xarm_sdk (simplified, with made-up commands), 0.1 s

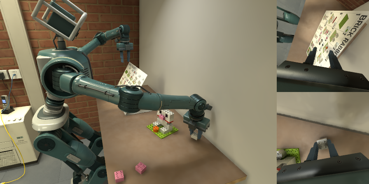R 630 -408 791, 23 11 -97, 43 -90 0, 30. L 406 162 1076, 0 0 -100, 96 28 0, 40. Base. Camera 163 -903 1287, 28 88 -39, 95 -31 0
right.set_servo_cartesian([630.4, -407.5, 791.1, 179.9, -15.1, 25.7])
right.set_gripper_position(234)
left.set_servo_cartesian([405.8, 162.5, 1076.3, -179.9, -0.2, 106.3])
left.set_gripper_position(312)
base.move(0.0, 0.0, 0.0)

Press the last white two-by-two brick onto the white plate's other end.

right.set_servo_cartesian([622.8, -410.0, 798.7, 179.9, -15.0, 38.6])
right.set_gripper_position(157)
left.set_servo_cartesian([405.9, 162.5, 1076.3, -179.9, -0.2, 106.3])
